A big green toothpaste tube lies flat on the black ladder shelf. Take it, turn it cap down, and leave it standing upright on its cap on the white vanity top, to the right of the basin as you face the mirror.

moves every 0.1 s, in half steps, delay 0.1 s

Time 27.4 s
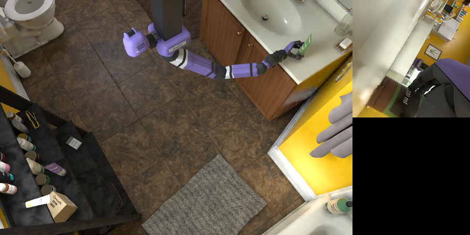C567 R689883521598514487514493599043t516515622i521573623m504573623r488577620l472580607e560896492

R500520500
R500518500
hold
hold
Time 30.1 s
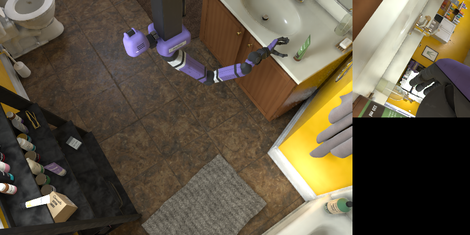C567 R661878524598514487514492599075t515503622i521593622m504593623r488593619l472593603e545914493

R470486504
R488494502
R498498500
R500500500
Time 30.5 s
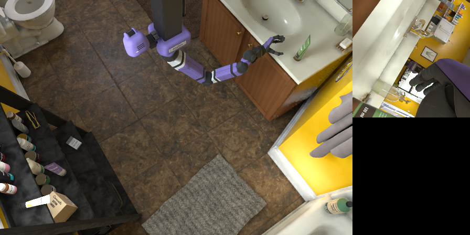C567 R656876525598514487514492599075t515503622i521593622m504593623r488593619l472593603e543916493

hold
hold
hold
hold
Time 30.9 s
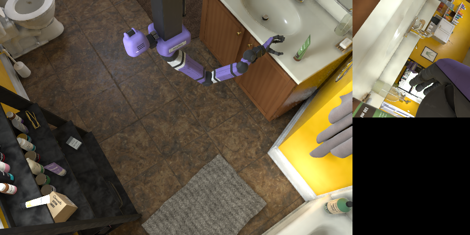C567 R656876525598514487514492599075t515503622i521593622m504593623r488593619l472593603e543916493

hold
hold
